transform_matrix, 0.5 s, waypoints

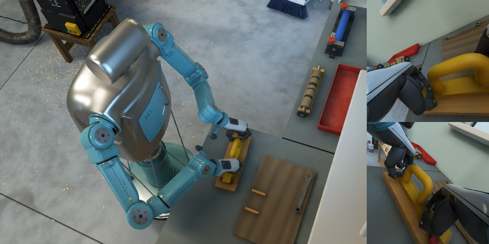R 472 -67 32, -5 17 -98, 89 45 3, 4, tips 18 32 106, 18 58 108, 6 44 74. L 469 76 32, 11 -13 -98, -88 -48 -4, 4, tips 18 -31 106, 18 -57 108, 6 -43 73. Base. Camera 739 -649 1473, -32 43 -84, 92 36 -16
right matrix: -0.453 0.890 -0.053 0.472 0.874 0.455 0.173 -0.067 0.178 0.032 -0.984 0.032; gripper: 0.004; thumb: 0.018 0.032 0.106; index: 0.018 0.058 0.108; middle: 0.006 0.044 0.074
left matrix: 0.463 -0.879 0.112 0.469 -0.870 -0.475 -0.132 0.076 0.170 -0.036 -0.985 0.032; gripper: 0.004; thumb: 0.018 -0.031 0.106; index: 0.018 -0.057 0.108; middle: 0.006 -0.043 0.073
base: 0.000 0.000 0.000

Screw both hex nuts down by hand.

right matrix: 0.119 0.991 0.060 0.472 0.977 -0.127 0.171 -0.068 0.177 0.038 -0.983 0.032; gripper: 0.000; thumb: 0.019 0.038 0.104; index: 0.020 0.052 0.105; middle: 0.006 0.044 0.069
left matrix: -0.119 -0.993 0.009 0.470 -0.978 0.115 -0.177 0.075 0.174 -0.030 -0.984 0.031; gripper: 0.000; thumb: 0.018 -0.038 0.104; index: 0.019 -0.053 0.105; middle: 0.006 -0.043 0.068
